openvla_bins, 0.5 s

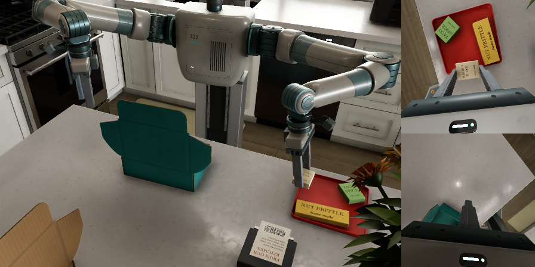R -356 -99 1183, -1 81 58, -16 -57 80, 0. L 309 127 1112, 18 86 48, -48 51 -72, 67. Base. Camera 808, 1 -82 -58

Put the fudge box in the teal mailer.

128 128 128 128 128 128 0 39 98 132 127 185 168 131 128 128 128
